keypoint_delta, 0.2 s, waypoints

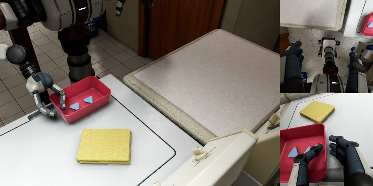R -294 647 621, 57 61 -54, -75 12 -65, 18, tips 0 -19 145, 23 16 147, 0 16 147, -23 16 147. L -24 418 976, 0 100 0, -75 0 -66, 126, tips 0 76 145, 23 -74 147, 0 -74 147, -23 -74 147. Camera 1738, 0 67 74, 100 -1 0

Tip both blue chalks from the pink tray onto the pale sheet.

R502506498493501494506499505t500504500i500495500m500495500r500495500 L500500500
